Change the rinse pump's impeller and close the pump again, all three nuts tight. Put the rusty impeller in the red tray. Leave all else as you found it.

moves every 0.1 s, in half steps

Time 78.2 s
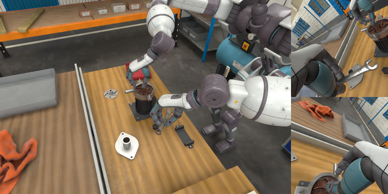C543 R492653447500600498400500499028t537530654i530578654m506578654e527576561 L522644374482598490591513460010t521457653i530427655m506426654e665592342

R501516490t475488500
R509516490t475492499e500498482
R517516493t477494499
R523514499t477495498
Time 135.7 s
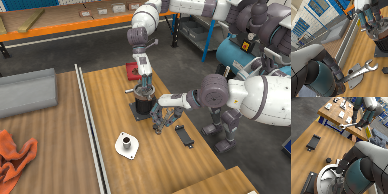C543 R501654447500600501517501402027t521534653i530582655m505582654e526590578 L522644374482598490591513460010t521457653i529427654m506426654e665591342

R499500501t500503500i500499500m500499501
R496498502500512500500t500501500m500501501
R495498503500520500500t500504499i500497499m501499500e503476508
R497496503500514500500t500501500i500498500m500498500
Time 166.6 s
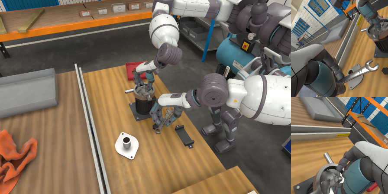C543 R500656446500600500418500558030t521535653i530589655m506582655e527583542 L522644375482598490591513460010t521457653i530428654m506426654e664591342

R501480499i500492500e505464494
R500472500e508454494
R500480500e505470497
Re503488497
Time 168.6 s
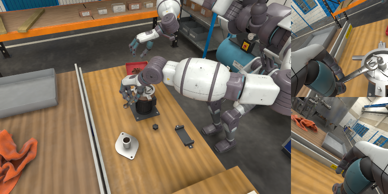C543 R491641503465593498410465475026t521535653i530581655m506582655e546570622 L488654418497600502588504452010t522457654i530427654m506426654e616593361

R484494601505458515500e601562650 L501506499
R486496587504464514500e594564622
R489498566502472510500e575558587
R492500536500486506500e542542546
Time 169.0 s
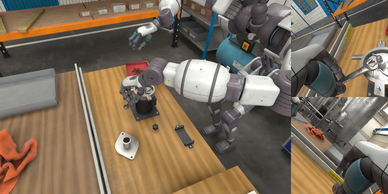C543 R488639521456589491424457452026t521535653i530581655m506582655e565582647 L488655419496600502588504452010t522457653i530427654m506426654e616593361

Re515518516
R497502500
R499500499500500500500
hold
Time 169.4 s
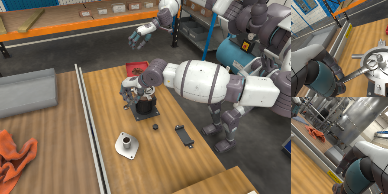C543 R487639522455589490425457450026t521535653i530581655m506582655e567584650 L488655418496600502588504453010t522457653i530427654m506426654e616593361

hold
L500500500
L501502499
hold
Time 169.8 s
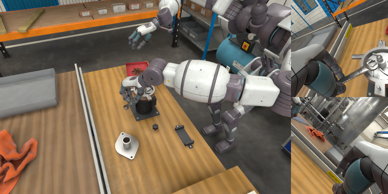C543 R488639522455589490425456450026t521535653i530581655m506582655e567584650 L488655418496600502588504452010t522457653i530427654m506426654e616593361

hold
hold
L506500505499498499500
L509500508500496497500
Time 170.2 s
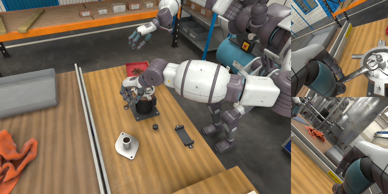C543 R487639522455589490425457450026t521535653i530581655m506582655e567584650 L488655418497600502588504453010t522457653i530427654m506426654e616593361

L508500510
L505498510500500500500
L496498510500506500500
L486498512500514500500
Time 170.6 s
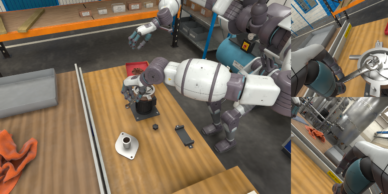C543 R488639522455589490425456450026t521535653i530581655m506582655e567584650 L489655420497600501588503453010t522457653i530427654m506426654e616593361

L477500517500524500500
L471502520500532500500t501483495
L473500524500532500500e459520530
L480500522500528500500e465514527
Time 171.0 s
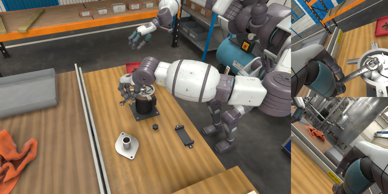C543 R487639522455589490425457450026t521535653i530581655m506582655e567584650 L484656424498600502577503436010t521457653i530427654m506426654e609597366

L489498515500518500500e480506517
L497500506
hold
hold
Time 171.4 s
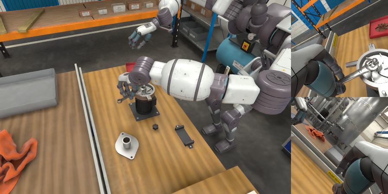C543 R487639522455589490425456450026t521535653i530581655m506582655e567584650 L482655426498600502571503430010t521457653i530427654m506426654e606598368

hold
hold
L503500505500502500500
L503500511500506500500
R500500500 L494500519500518500500
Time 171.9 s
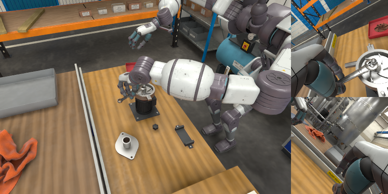C543 R487639522455589490425457450026t521535653i530581655m506582655e567584650 L483655427498600502570503429010t521457653i530427654m506426654e606598368

L484500523501528499500
L480502528501534499500
L478498534500536500500t502481494i500509497m500502500
L475498540501538501500t501477492m500501499e450508552
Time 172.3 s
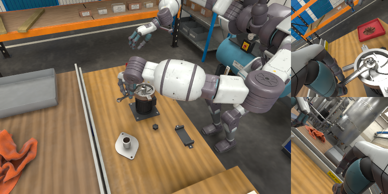C543 R488639521455589490425457450026t521535653i530581655m506582655e567584649 L481655430499600502553503415013t524465655i530433652m506431653e599602375

L475500545501538501500e446506557
L474500550500538500500
L476502554500538500500
L476502559501538501500i499500500
